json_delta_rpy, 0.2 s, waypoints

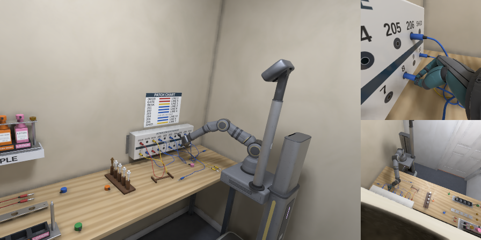R 661 81 103, 71 -1 -71, -1 -100 1, 0, tips 10 32 104, 14 45 106, 5 37 54. Base. Camera -495 1247 777, 70 -67 -26, -67 -74 11

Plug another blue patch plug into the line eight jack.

{"arm": {"position": {"x": 5.4, "y": 0.7, "z": 0.3}, "rotation": {"roll": 0.0, "pitch": -0.4, "yaw": 0.4}, "thumb": {"thumb_x": 4.6, "thumb_y": 18.0, "thumb_z": -7.3}, "index": {"index_x": 3.9, "index_y": -19.9, "index_z": -9.0}, "middle": {"middle_x": 0.0, "middle_y": 1.0, "middle_z": -1.0}}, "base": {"forward": 0.2, "left": -0.1, "turn_left": 0.0}}
